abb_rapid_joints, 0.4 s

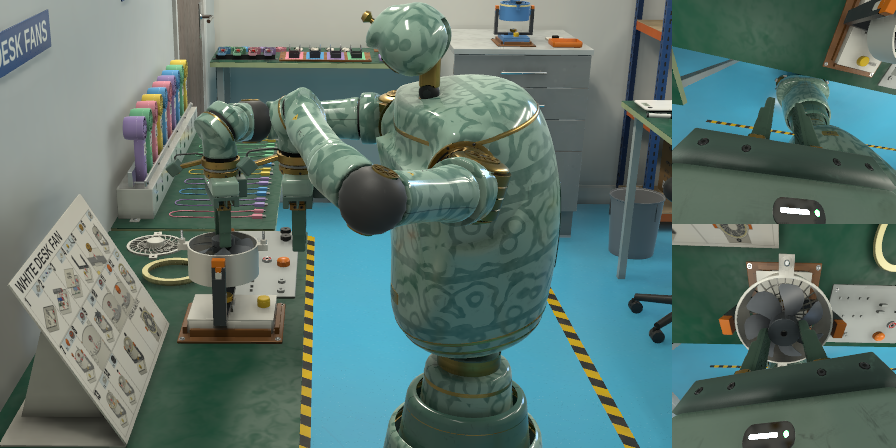R joints 98 18 -78 98 133 -127 -61, 479 -38 174, 0 0 -100, 9 -100 0, 41. L joints 116 50 -82 131 152 -121 114, 367 184 242, -1 -1 -100, -18 -98 1, 26. Torso joints 247. Base. Camera 577 1683 807, -17 -93 -33, -98 17 1
T_ROB_R: MoveAbsJ [98.1,18.0,-77.6,98.1,133.0,-126.7,-60.6], vmax, fine, tool0;
T_ROB_R: g_MoveTo 40.9;
T_ROB_L: MoveAbsJ [116.5,50.3,-81.7,131.2,152.2,-121.2,114.3], vmax, fine, tool0;
T_ROB_L: g_MoveTo 26.1;
Set_torso [246.8];
Set_base [0.0,0.0,0.0];

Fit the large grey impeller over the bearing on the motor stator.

T_ROB_R: MoveAbsJ [96.6,18.0,-77.6,98.2,131.2,-126.2,-61.2], vmax, fine, tool0;
T_ROB_R: g_MoveTo 1.0;
